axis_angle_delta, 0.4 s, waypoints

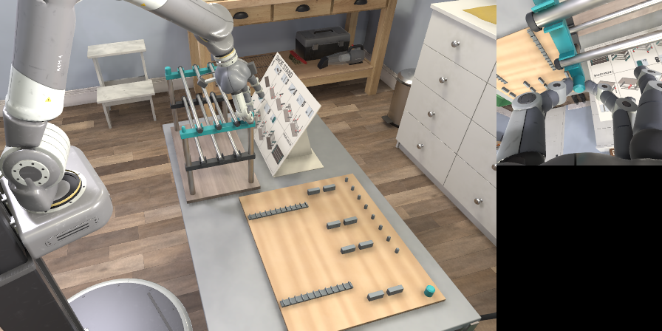R 616 -17 289, 28 -16 -95, 64 76 6, 16, tips 0 -21 176, 30 95 176, 0 18 178, -30 96 176. Base. Camera 49 -799 900, 45 62 -64, 81 -59 -1

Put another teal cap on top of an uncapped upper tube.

position: 0.0 0.0 0.0; rotation: 0.84 0.20 0.51 0.8; gripper: 2.4; thumb: 0.0 -0.5 0.0; index: 0.0 0.0 0.0; middle: 0.0 0.5 0.1; ring: 0.0 0.0 0.0
base: 0.0 0.0 0.0
